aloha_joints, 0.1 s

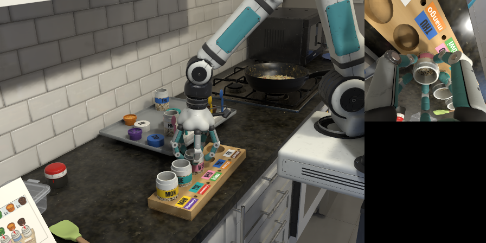R joints -32 8 129 1 38 -62, 412 225 82, 7 5 -100, -6 100 5, 62, tips 0 -39 146, 38 -12 146, 23 31 146, -22 31 146, -36 -12 146. Torso joints 701. Base. Camera -153 1090 616, 53 -76 -38, -83 -56 -4
[-0.561, 0.144, 2.247, 0.014, 0.660, -1.075, 0.39, 0.000, -0.039, 0.146, 0.038, -0.012, 0.146, 0.023, 0.031, 0.146, -0.022, 0.031, 0.146, -0.036, -0.012, 0.146, 0.701, 0.000, 0.000, 0.000]

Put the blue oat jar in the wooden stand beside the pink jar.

[-0.524, 0.093, 2.228, 0.016, 0.732, -1.104, 0.49, 0.000, -0.047, 0.146, 0.045, -0.014, 0.146, 0.027, 0.038, 0.146, -0.028, 0.039, 0.146, -0.044, -0.015, 0.146, 0.701, 0.000, 0.000, 0.000]
